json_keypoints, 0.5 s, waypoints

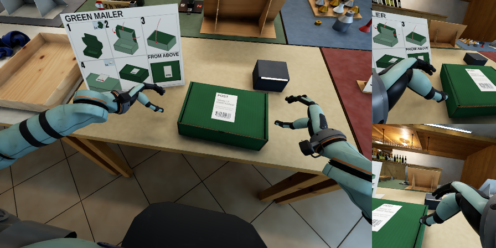R 466 -193 165, 53 56 -63, 84 -32 43, 60, tips 13 3 105, 18 76 106, 3 75 105. L 464 169 143, 17 -77 -62, -98 -22 0, 60, tips 12 -3 105, 18 -76 106, 3 -76 106. Base. Head 11 50. Camera 139 15 558, 52 12 -85, 19 -98 -3
{"right": {"points": [401.7, -260.5, 241.2, 432.0, -180.7, 148.0, 499.4, -206.2, 182.2], "thumb": [12.9, 3.1, 104.5], "index": [17.6, 75.6, 105.7], "middle": [3.4, 75.4, 105.3]}, "left": {"points": [443.6, 261.6, 217.4, 425.0, 160.5, 143.6, 503.3, 178.1, 143.4], "thumb": [12.4, -2.9, 104.6], "index": [17.7, -75.6, 105.5], "middle": [3.4, -75.9, 105.6]}, "base": [0.0, 0.0, 0.000], "head": [0.190, 0.872]}

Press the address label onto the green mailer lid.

{"right": {"points": [401.9, -260.9, 241.0, 432.3, -181.1, 147.8, 499.5, -206.6, 181.8], "thumb": [13.0, 3.2, 104.5], "index": [17.5, 75.8, 105.7], "middle": [3.5, 75.6, 105.4]}, "left": {"points": [442.5, 263.8, 216.9, 424.8, 162.6, 143.1, 503.0, 180.9, 142.9], "thumb": [12.5, -3.0, 104.6], "index": [17.7, -75.8, 105.5], "middle": [3.5, -75.7, 105.6]}, "base": [0.0, 0.1, 0.000]}
